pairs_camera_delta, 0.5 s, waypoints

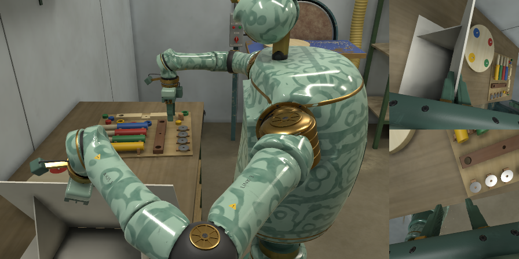R -88 -54 1364, 2 89 45, 9 -45 89, 44. L -260 138 805, -35 49 79, 5 -84 54, 3. Base. Camera 769, -2 -89 -45

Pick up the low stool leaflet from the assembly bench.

R: position x=+0 y=+0 z=-2 rotation rx=+0.2 ry=+0.1 rz=-0.3 | L: position x=+1 y=+0 z=-2 rotation rx=+0.1 ry=+0.3 rz=+0.0 grip=-2 | base forward=+4 left=-43 turn_left=+1.5
